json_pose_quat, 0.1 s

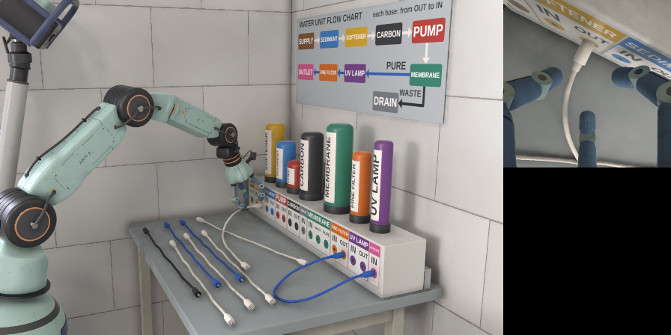R 646 248 81, 42 12 -90, -3 -99 -14, 53, tips 0 -35 147, 30 18 147, -29 17 147. Base. Camera 4 -1270 523, 39 90 -20, 92 -39 0
{"arm": {"position": [0.646, 0.248, 0.081], "rotation": [0.068, -0.974, 0.028, -0.213], "gripper": 0.053, "thumb": [0.000, -0.035, 0.147], "index": [0.030, 0.018, 0.147], "middle": [-0.029, 0.017, 0.147]}, "base": [0.000, 0.000, 0.000]}

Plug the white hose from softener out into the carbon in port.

{"arm": {"position": [0.620, 0.223, 0.098], "rotation": [0.082, -0.983, -0.060, -0.154], "gripper": 0.051, "thumb": [0.000, -0.033, 0.147], "index": [0.029, 0.017, 0.147], "middle": [-0.029, 0.016, 0.146]}}
